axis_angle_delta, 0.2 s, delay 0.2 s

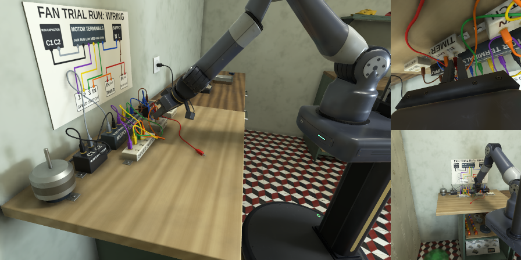R 688 -130 62, 56 -41 -72, 58 81 0, 10. Base. Camera 649 649 388, -12 -89 -44, -99 10 6

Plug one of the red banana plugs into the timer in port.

position: 0.4 -0.3 -0.1; rotation: 0.62 0.79 0.04 0.5; gripper: 0.5
base: 0.0 0.0 0.0
